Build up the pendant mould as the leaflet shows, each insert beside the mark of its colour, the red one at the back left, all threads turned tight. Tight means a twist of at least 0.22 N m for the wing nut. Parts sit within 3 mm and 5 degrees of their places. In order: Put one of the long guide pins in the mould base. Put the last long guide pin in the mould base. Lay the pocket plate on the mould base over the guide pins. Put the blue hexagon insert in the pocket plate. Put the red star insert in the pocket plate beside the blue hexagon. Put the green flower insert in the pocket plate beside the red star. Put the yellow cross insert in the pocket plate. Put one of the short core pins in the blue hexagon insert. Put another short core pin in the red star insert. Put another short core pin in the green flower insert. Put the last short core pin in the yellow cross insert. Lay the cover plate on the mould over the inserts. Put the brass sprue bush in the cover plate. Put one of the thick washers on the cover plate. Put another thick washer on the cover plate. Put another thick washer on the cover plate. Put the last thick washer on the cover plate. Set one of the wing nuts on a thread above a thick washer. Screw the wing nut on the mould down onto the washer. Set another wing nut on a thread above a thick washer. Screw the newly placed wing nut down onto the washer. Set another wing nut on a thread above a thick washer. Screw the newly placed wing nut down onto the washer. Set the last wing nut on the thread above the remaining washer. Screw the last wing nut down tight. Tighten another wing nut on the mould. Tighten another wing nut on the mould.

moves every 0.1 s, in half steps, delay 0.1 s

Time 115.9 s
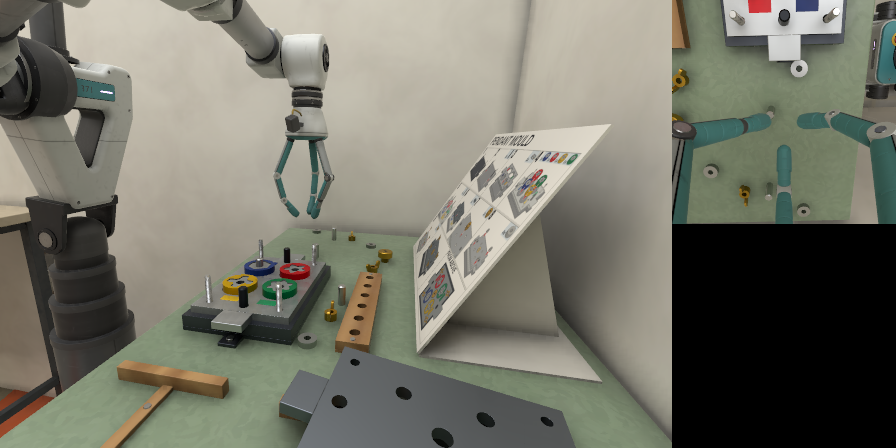C514 R489536425500600500428500570030t500479700i519511699m482511699e449452347

R559512641501510498500e538522641
R556522630499510497500e530532638
R539542597e521536604
R522554556
R508546521
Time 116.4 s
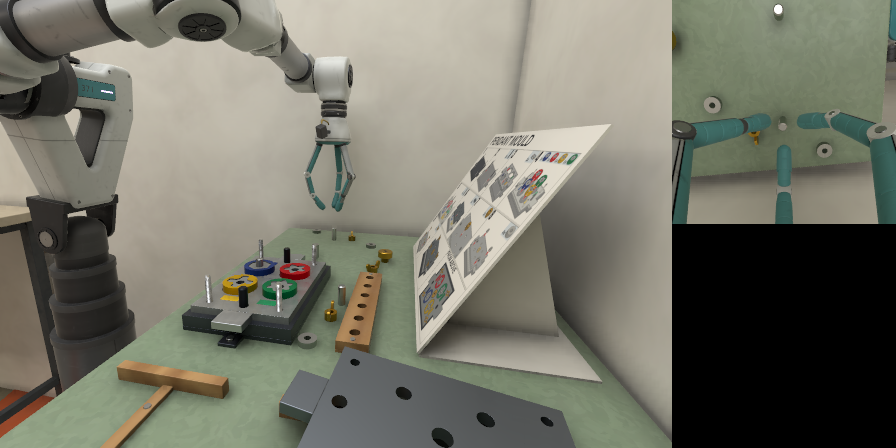C514 R501541451500600499433500574030t500479700i518511699m482511699e455458373

R503524507
hold
hold
R497502501
hold
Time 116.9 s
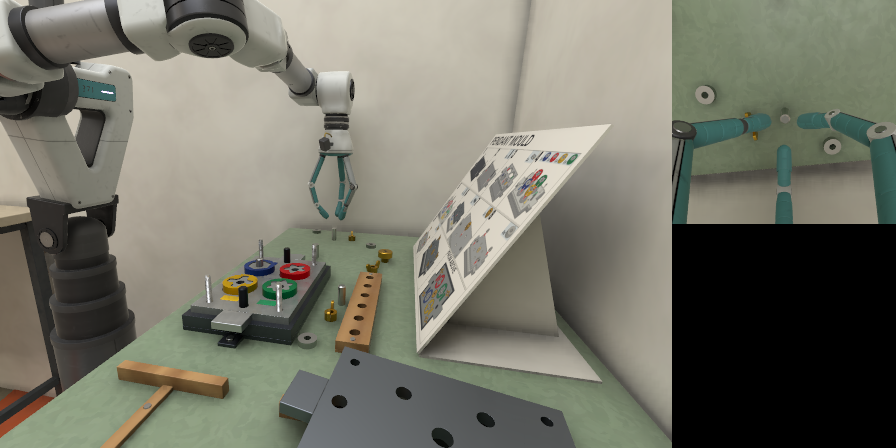C514 R501545453500600500433501574030t500479700i519511699m482511699e456459374

R497512501
R496528500
R496544500
R497552501
R499544502
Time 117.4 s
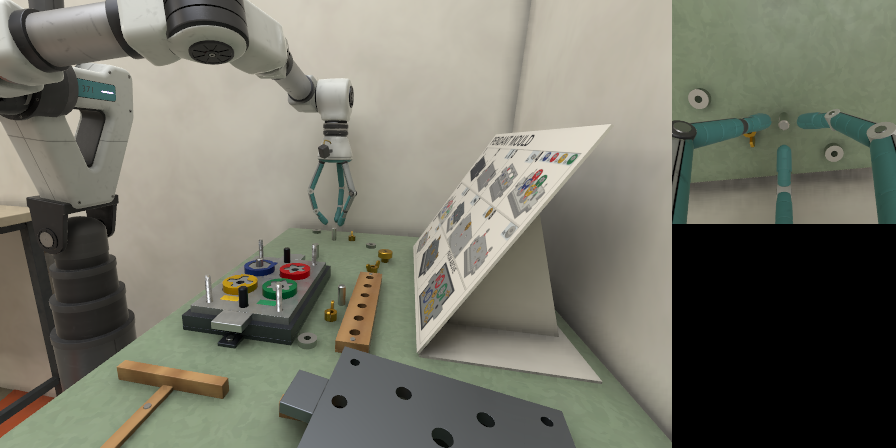C514 R501551453500600500433501574030t500479700i518511699m482511699e456463374

hold
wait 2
R499502502
hold
Rt500503500i498499500m502499500
Rt500506500i493496500m506496500
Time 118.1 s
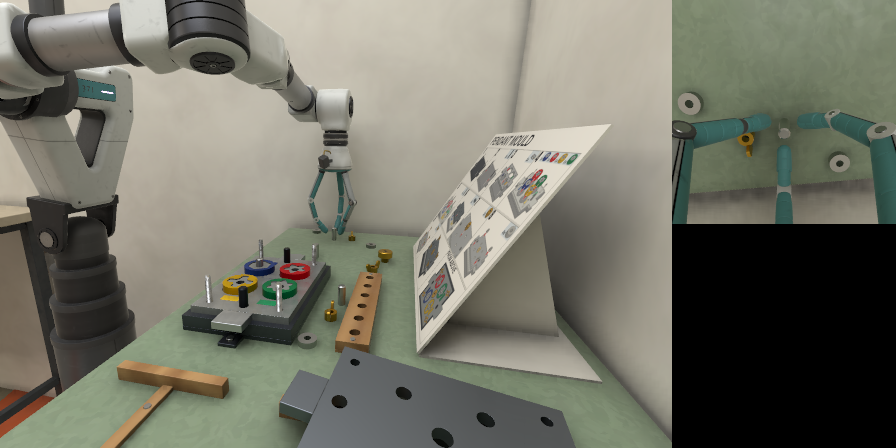C514 R501554453500600500433501574029t500479700i518511699m482510699e457465374

Ri491495500m508495500
Rt500506500i496498500m504498500
Rt500505500i497498500m503498500
Rt500505498i495497498m505497498
Rt500501500i499499500m501499500
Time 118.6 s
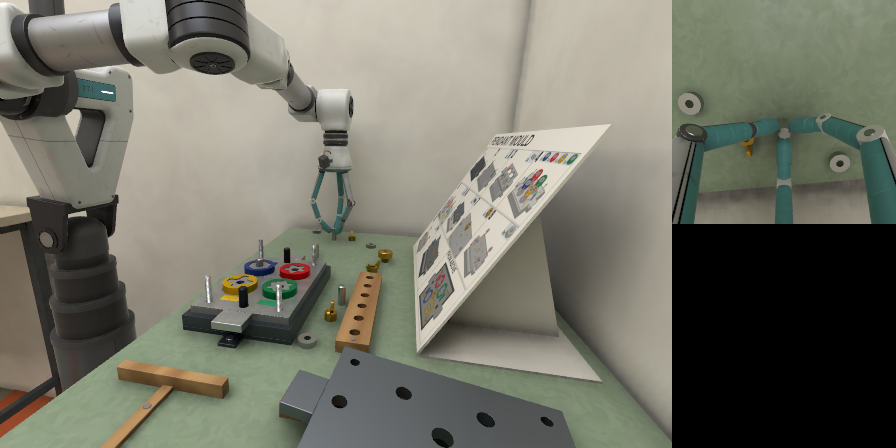C514 R501554453500600500433501574010t500489699i510506699m490506699e457465374

Rt500504499i496498499m504498499
Rt500509497i490494496m510495496
Rt500514495i484490493m516491493
R497496501
R497474501t500512496e497482501
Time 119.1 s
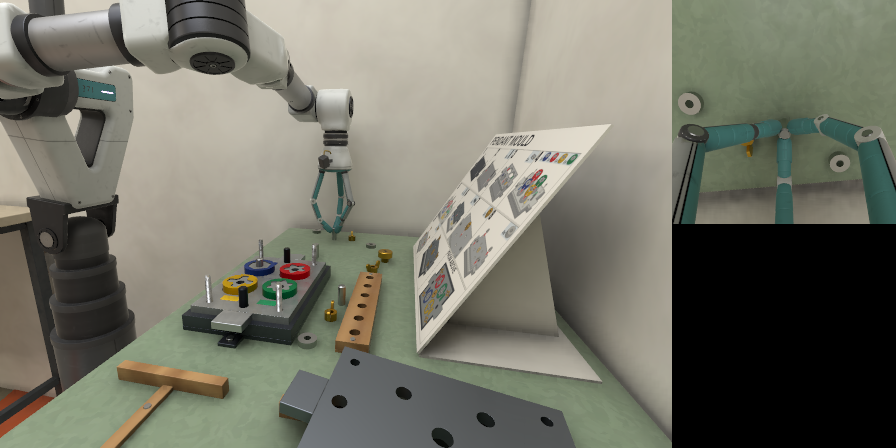C514 R501554453500600500433501574007t500491699i509505699m491505698e457465374

R497442498e495468497
R494406482e489448479
R487388457e483436455
R480400418e477440415
R470430383e471456386
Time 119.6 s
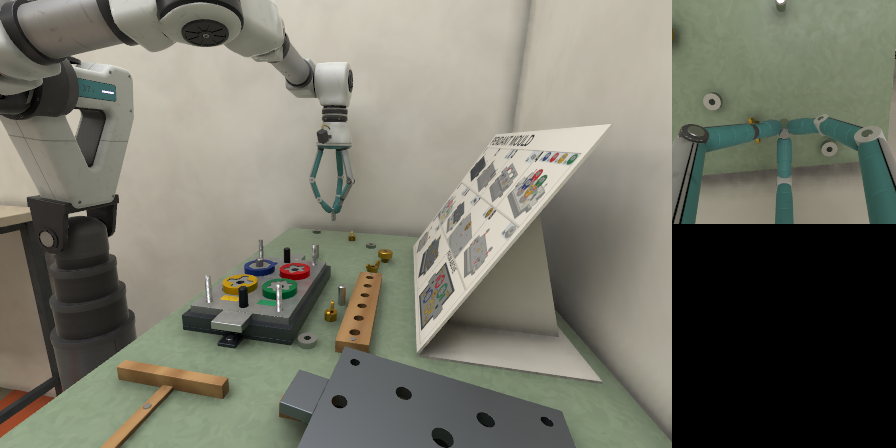C514 R500536446501600500433501575007t500491699i509505699m491506698e454454366

R466464360e465476366
R464486349e456486358
R463496346e449496361
R463500346i484491493m515490493e441498363
R463502346e433506368
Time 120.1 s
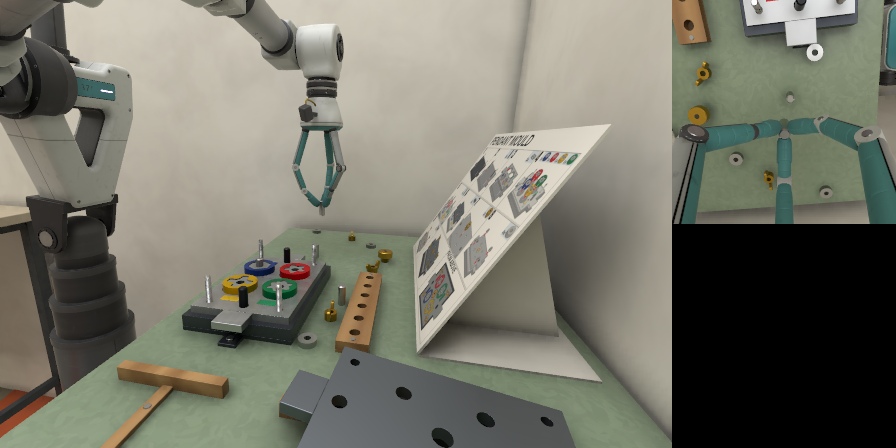C514 R493532414501600500433501574007t500491699i508505699m491505698e444450336

R465500347e426510375
R464500349e421512384
R464504356e419514394
R471516386499500502500e433518417
R479528424e455518444
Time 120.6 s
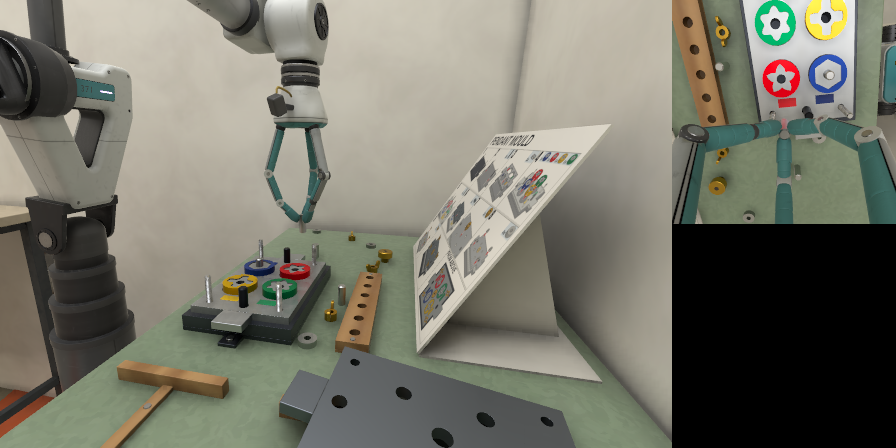C514 R486532382501600500433500575007t500491699i508505699m491505698e428452311

R488526462e477516472
R495516485
hold
hold
hold
R501518503499500502500
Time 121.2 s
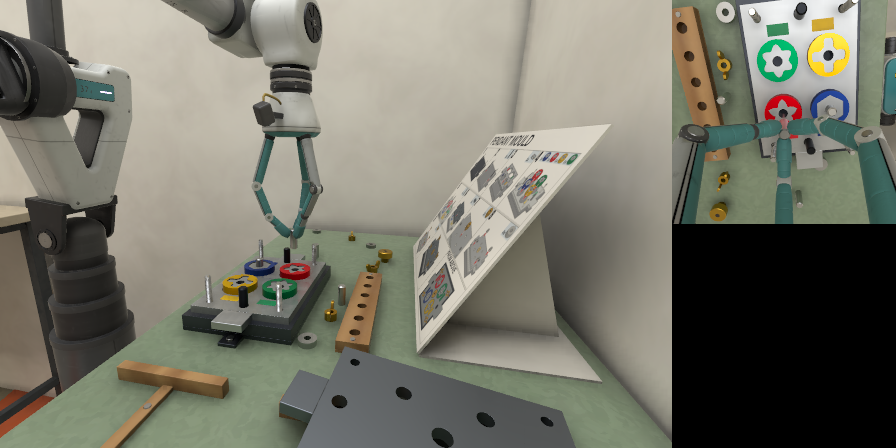C514 R485535377500600500433500574007t500491699i508505699m491505698e425454308

R503534502500500504500
R503546502
R502546501
R499538502
R496530502
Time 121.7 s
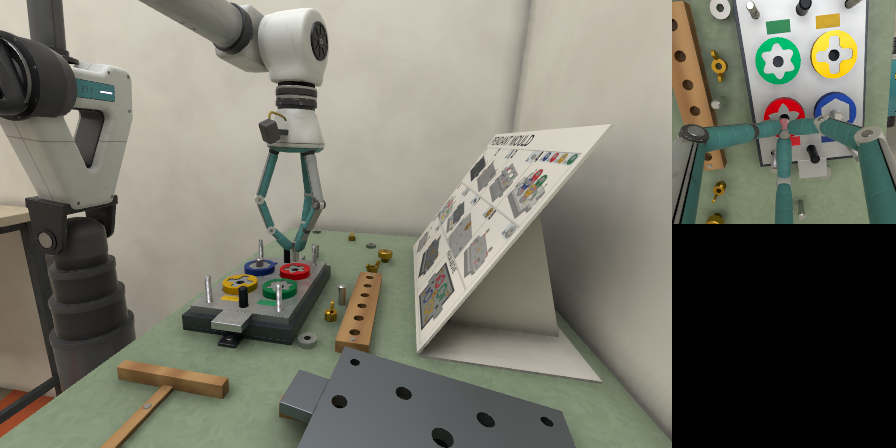C514 R485543377498600500433499574007t500491699i508505699m491505698e427458309

R498530503
R498530503
R499522502
R499512502
hold
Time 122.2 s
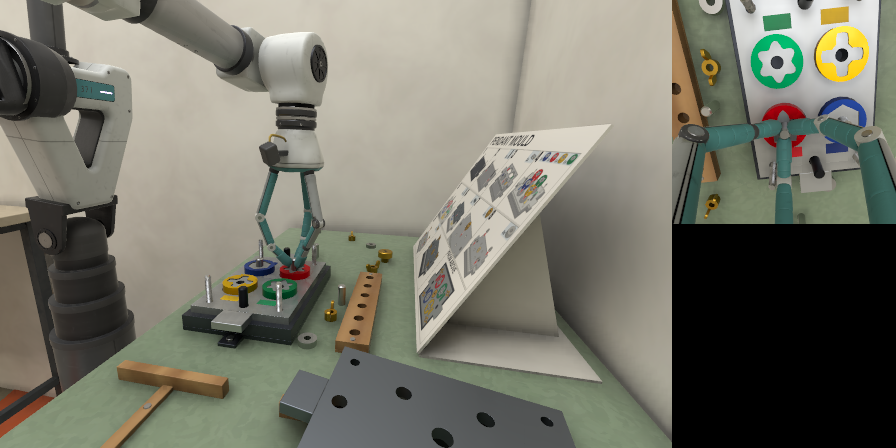C514 R485548377498600500433499574007t500491699i508505699m491505698e428461308

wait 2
Rt500508497i488493495m512493495
Rt500503499i496498498m504498498
Rt500499500i501500500m499500500
Rt500499500i501501500m499500500
Rt500498500i501501500m499501500
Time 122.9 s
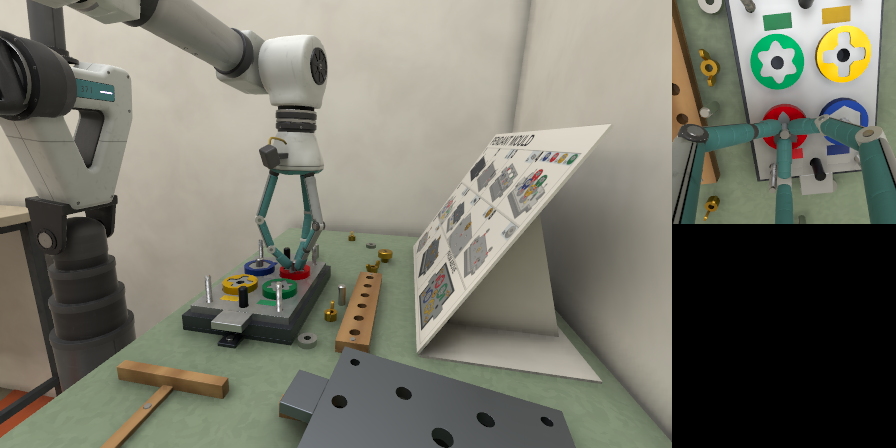C514 R485549377498600500433499574010t500489699i510506699m490506699e428461308

Rt500498500i502501500m498501500
Rt500494500i505502500m495503500
Rt500492500i507503500m494503500
Rt500493501m495503501
Ri504502501
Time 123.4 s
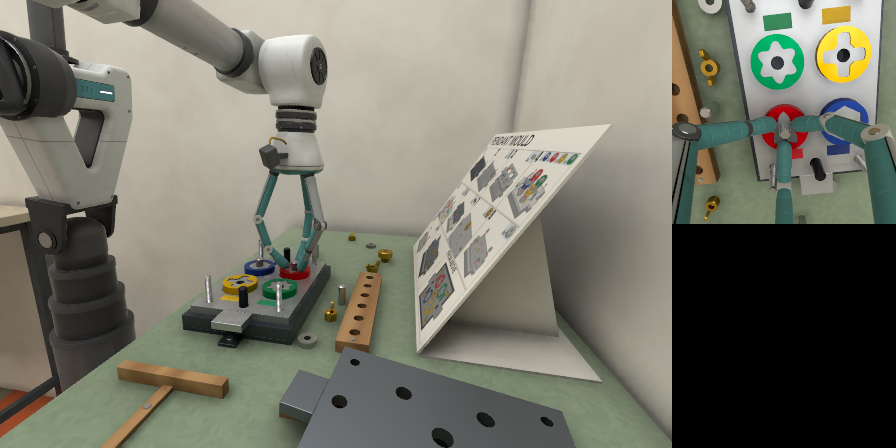C514 R485549377498600500433499574024t500481699i516509699m484509699e427461308

R498498503
R498478503m499500500e496486500
R499456509e497472505
R503438533
R508436564
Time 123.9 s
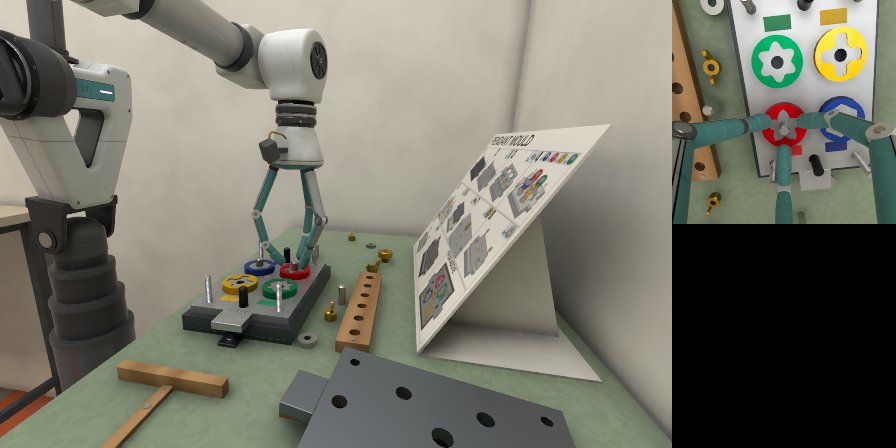C514 R485544378498600500433499575029t500479700i518511700m482510699e428457310

R515454598
R519476622e561478580
R518492635499500497500
R520502636
R518514631
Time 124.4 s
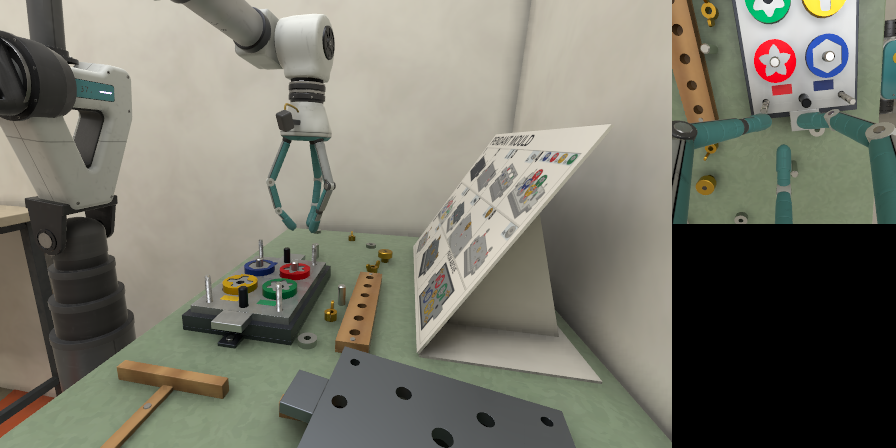C514 R489537400499600499433500574029t500479700i518511700m482510699e440453327

R517528618e552514588
R510544583501500498500
R504550547
R500542519
hold
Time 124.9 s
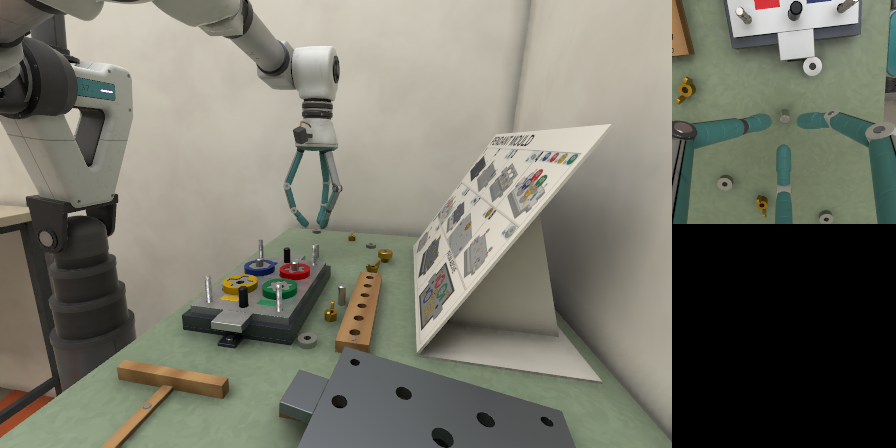C514 R491544419500600499433500574029t500479700i518511700m482510699e448457340

hold
hold
hold
R497520501
R497536501
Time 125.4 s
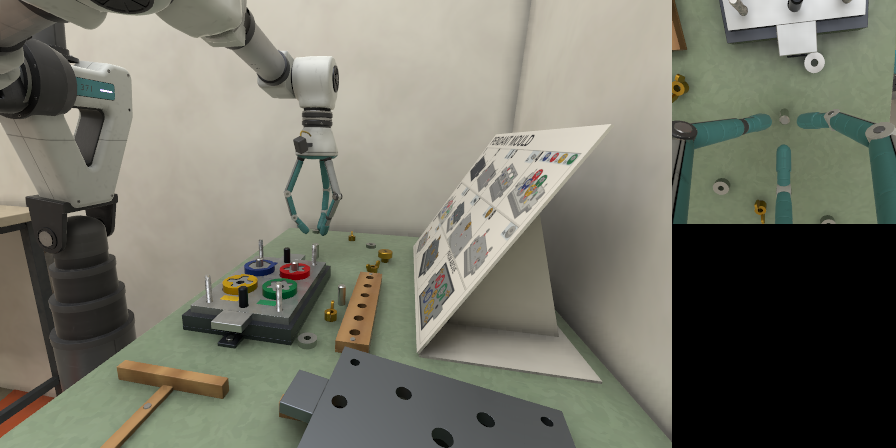C514 R492545419500600500433500574029t500479700i518511700m482510699e448457340

R496550502
R498548503
R498536503
hold
hold
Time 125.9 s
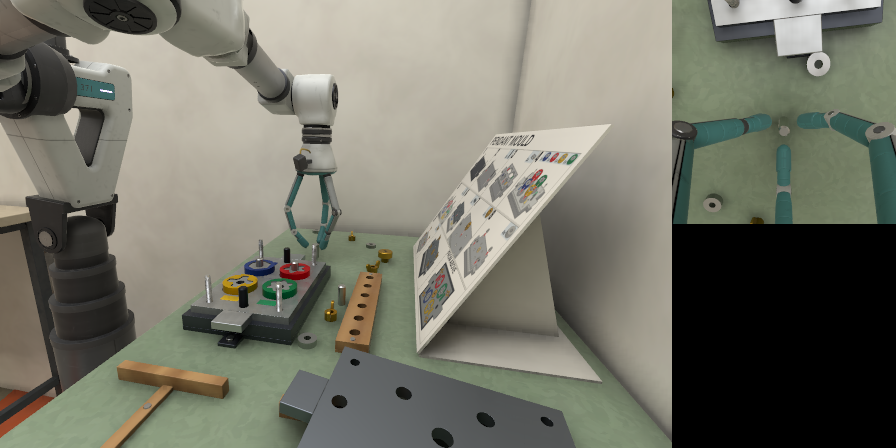C514 R491554419500600500433500574029t500479700i518511700m482510699e449462340

hold
hold
Rt500506500i495497500m505497500
Rm509495500
Rt500506500i495497500m504498500
Rt500505500i495497500m504498500
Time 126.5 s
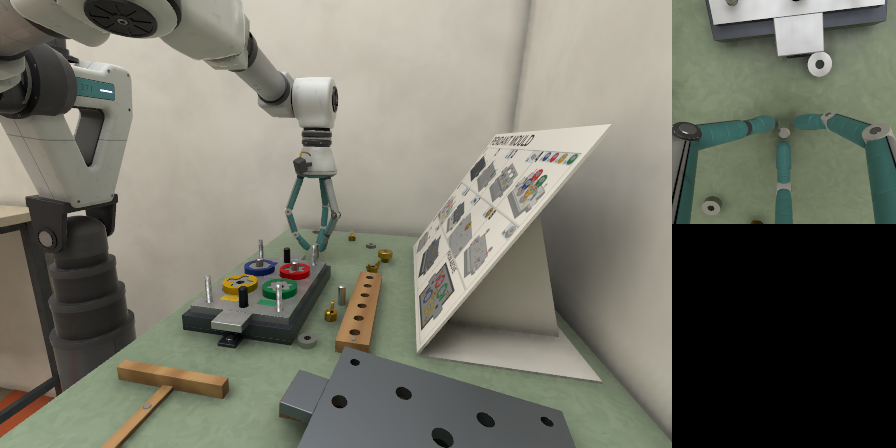C514 R491554419500600500433500574017t500485700i514508700m488507700e449462340

Rt500504498i495497498m504498498
Rt500508497i490494496m511494496
R499488502t500502499i497498499m502499499e498490499
R497466501t500506499i492495498m507496498e495478497
R496434491t500511496i485492494m513492495e484460483
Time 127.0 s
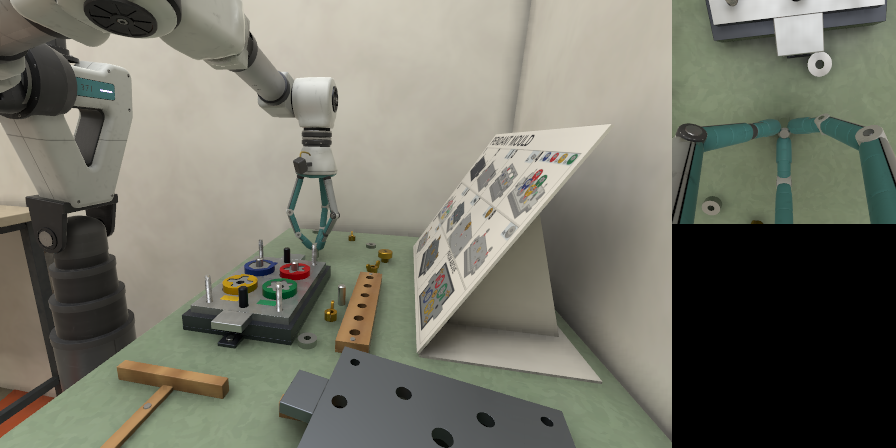C514 R492553419500600500433500575009t500489699i510506699m491505699e449461340

R492406471t500513495i483490492m516491493e473450467
R487404441i484490493e460454443
R479424408500500500500t500512496e445464417
R477452380e436480402
R472478366e428498395
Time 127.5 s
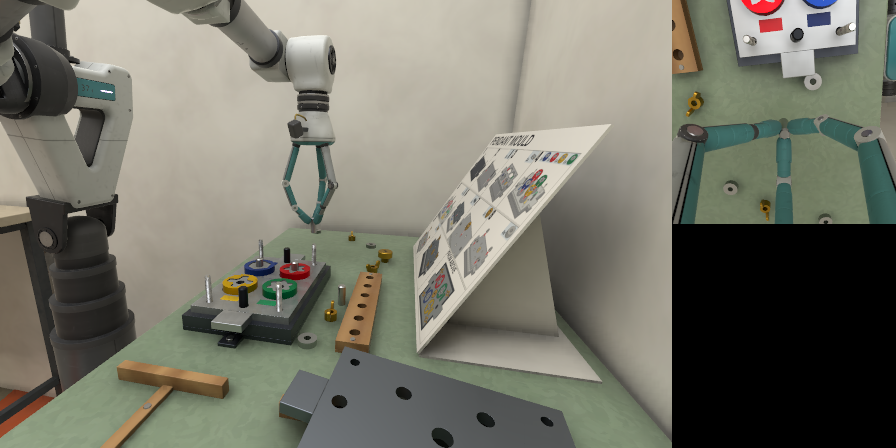C514 R489536407501600500433500575007t500491698i509505699m491505698e440452327

R472494361e424510397
R472498361e419510399
R471498363e415512408
R472500366e417516414
R477504380e423518430
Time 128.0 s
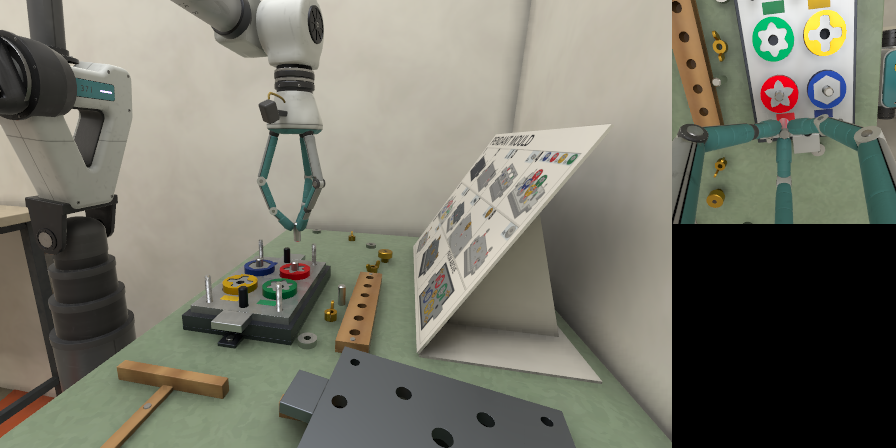C514 R484534377501600500433500575007t500491698i509505699m491505698e422454306

R480508406e435516449
R485508440
R493506470
hold
hold
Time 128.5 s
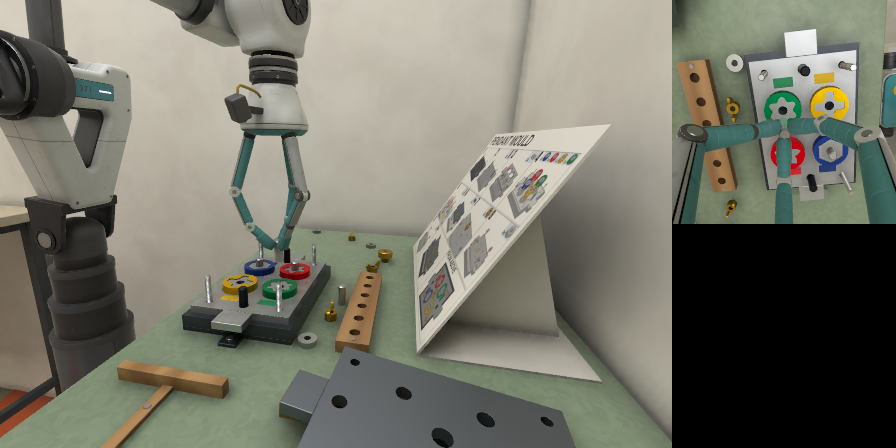C514 R481535361500600500433500574006t500491698i509505699m491505698e414456299

hold
R498502503
hold
R501510503501500503500
R503524502501500505500
R503538502502500508500
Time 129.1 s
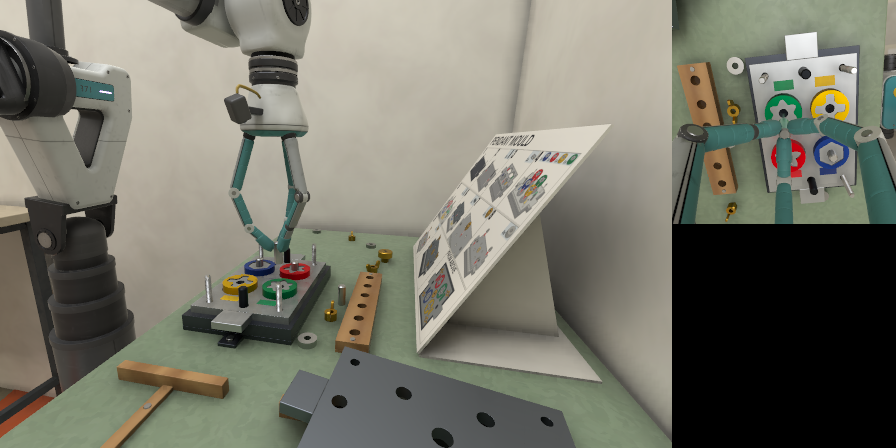C514 R481536361499600500433499575006t500491698i509505699m491505698e415457299

R502546501
R501542503
R499536502
R499530502
R498532503
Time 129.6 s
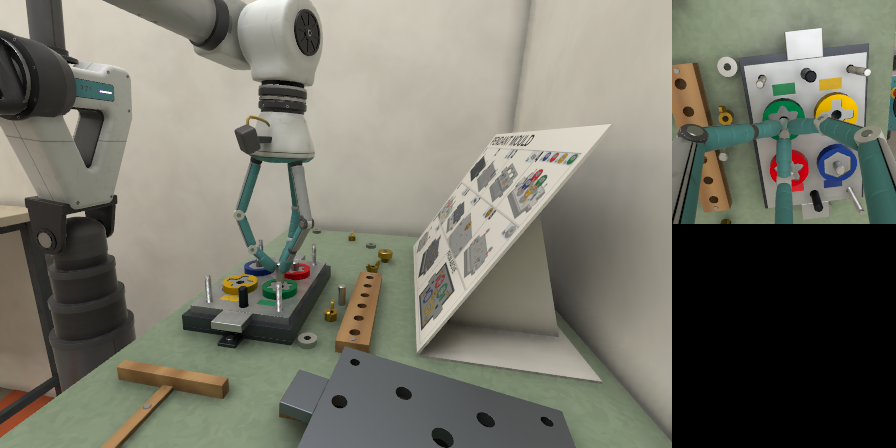C514 R482545361496600501433497575006t500491698i509505699m491505698e417461299

R498528503
hold
hold
hold
hold
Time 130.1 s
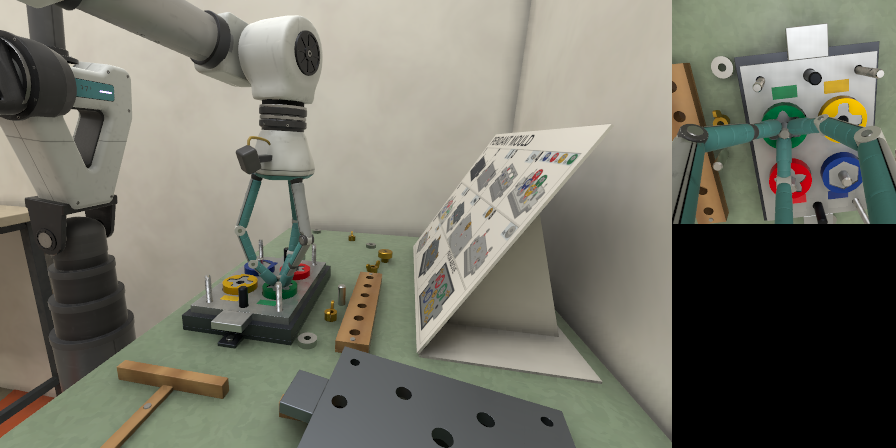C514 R482549361496600501433497575006t500491698i509505699m491505698e417463299

R499502502t500506498i492495497m508496497
Rt500499500i500500501m500500501
Ri501500500m499500500
Rt500499500i501501500m499501500
Rt500498500i501501499m499501499
Rt500497500i502501500m498501500
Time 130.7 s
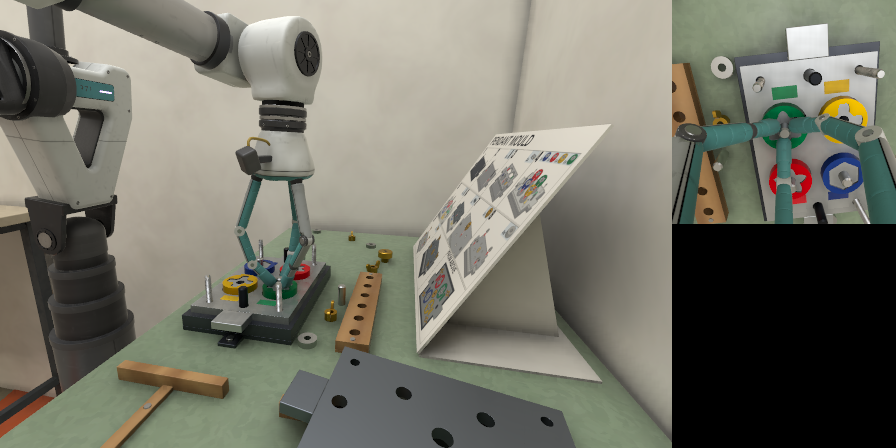C514 R482549361496600501433497575011t500489699i511507700m490506699e417463299

Rt500492500i507504500m493504500
hold
Rt500495501
Rt500498501i502501500m498501501
R499488502t500498501
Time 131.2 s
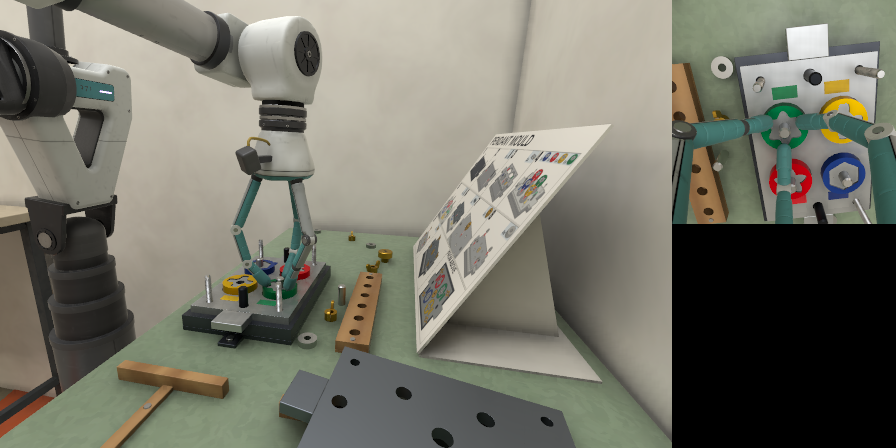C514 R482549361496600501433497575027t500480699i518511699m483510699e417463299

R499468502e496480502
R519454507498510499500
R552454518499526497500
R588470528498542496500
R610488535499550495500
